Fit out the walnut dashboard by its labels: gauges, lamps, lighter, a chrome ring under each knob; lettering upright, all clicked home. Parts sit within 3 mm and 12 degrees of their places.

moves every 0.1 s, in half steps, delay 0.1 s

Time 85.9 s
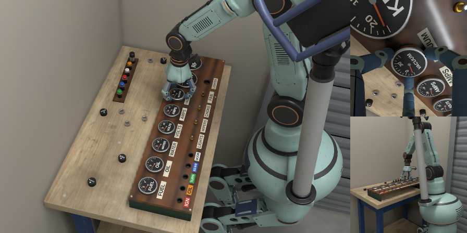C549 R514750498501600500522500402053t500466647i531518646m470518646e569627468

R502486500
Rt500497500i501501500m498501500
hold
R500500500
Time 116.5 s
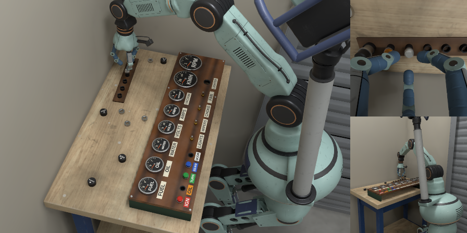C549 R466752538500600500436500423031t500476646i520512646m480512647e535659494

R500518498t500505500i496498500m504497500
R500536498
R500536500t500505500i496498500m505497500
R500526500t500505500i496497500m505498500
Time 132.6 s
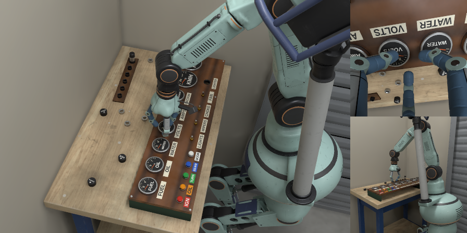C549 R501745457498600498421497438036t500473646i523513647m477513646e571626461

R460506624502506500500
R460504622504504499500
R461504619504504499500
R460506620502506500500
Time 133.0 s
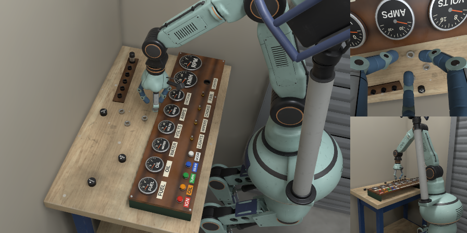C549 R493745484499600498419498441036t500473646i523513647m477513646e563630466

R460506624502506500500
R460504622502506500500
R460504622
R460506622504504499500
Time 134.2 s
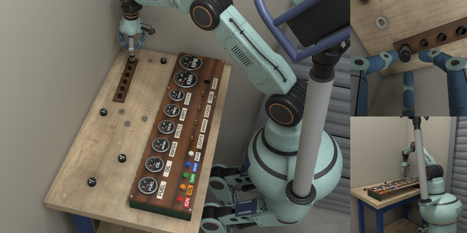C549 R470749558501600499414500449036t500473646i523513647m477513646e536665503

hold
R500500500
hold
R500504500t500504500i495497500m504498500
R500518500
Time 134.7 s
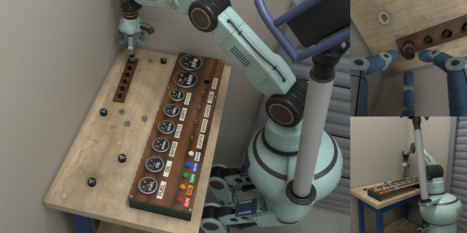C549 R469750559500600500414500449036t500473646i523513647m477513646e535667505

R500534498t500504500m504498500
R500536498t500504500i495497500m504498500
R500528500t500504500i495497500m504498500
R500514500t500504500i495497500m504498500
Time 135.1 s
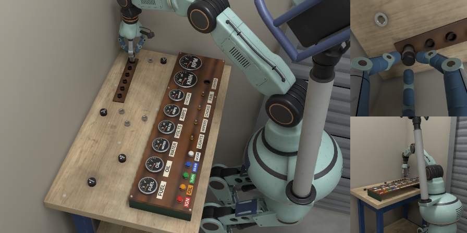C549 R469756559500600500414500449026t500478646i518510647m482511646e534669505

R500504500t500504500i495497500m504498500
Rt500504500i497498500m504497500
Rt500505497i492495495m508496496
Rt500517491i477487484m522487486
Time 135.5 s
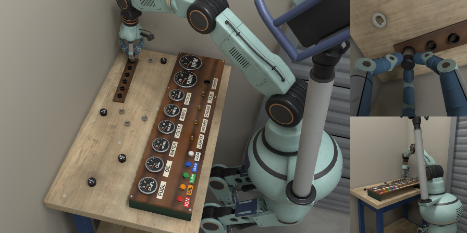C549 R469757559500600500414500449018t500482647i514508648m484509647e534669505

R500498500t500527483i466481471m533481473
R500484500t500529481i465480468m535480469
R504468499t500528482i466480470m534480470
R515450493
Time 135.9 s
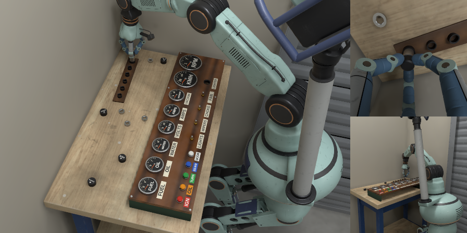C549 R469756559500600500414500449014t500484645i512507646m486508646e534669505

R531440483
R556442469500502500500
R580454455
R597466447500502498500
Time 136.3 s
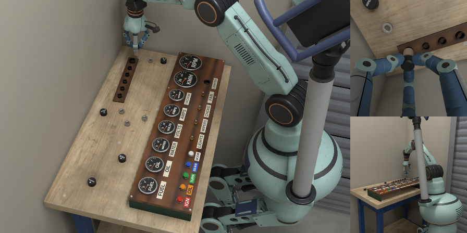C549 R476745555500600500414500450014t500484645i512507646m486508646e540657500

R602476444500504498500
R606484441
R608488441498502498500
R608490441498502498500
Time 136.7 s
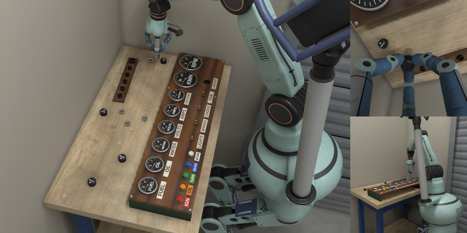C549 R498739543500600501413500452014t500484645i512507646m486508646e555639488

R608490441500504498500
R606490443
R606492441500502498500
R602494444500502498500
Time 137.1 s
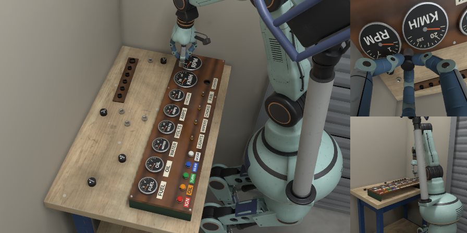C549 R521736531500600501412500453014t500484645i512507646m486508646e571628474

R591496451500502498500
R568500464
R540504479
R516504490498500498500
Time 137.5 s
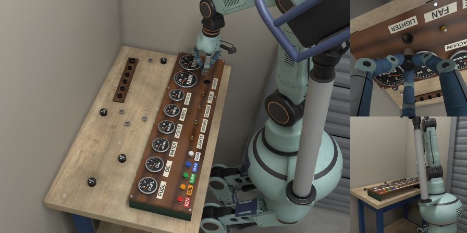C549 R541736520499600501411500454014t500484645i512507646m486508646e583623461

hold
hold
hold
R500512500504500499500
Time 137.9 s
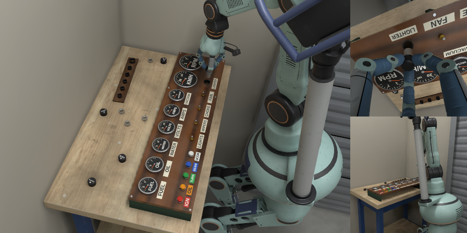C549 R543736518500600500411500454014t500484645i512507646m486508646e584623460

R502524500506500501500
R500532500
R500536500502500500500
R500534500
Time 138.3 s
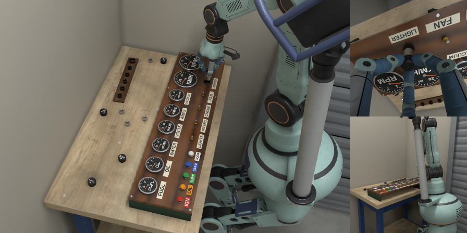C549 R543741518500600503411501454014t500484645i512507646m486508646e583623462

R500530500
R500534500
R500538500
R500536500
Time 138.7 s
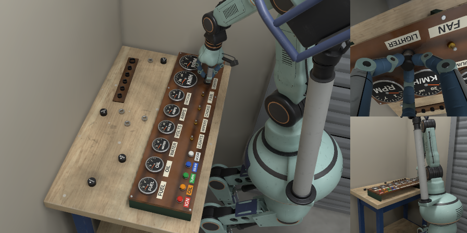C549 R543748518500600503411502454014t500484645i512507646m486508646e579624466

R500532500
R500526500
hold
R500518500
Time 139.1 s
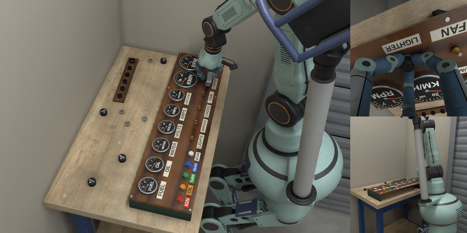C549 R543751518500600504411502454014t500484645i512507645m487508645e578625468

R500510500
R500502500
R500496500
R500496502
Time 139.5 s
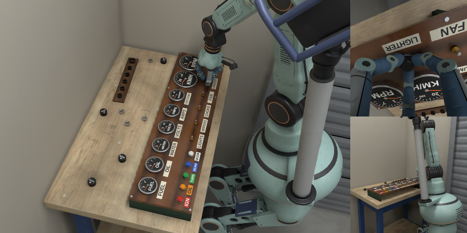C549 R543750518500600503411502454014t500484645i512506645m487508645e578625467

hold
R500496500
hold
Rt500522487i473485479m527484480
Rt500508497i490494495m510494495
R500494500t500499500i501500500m499500500
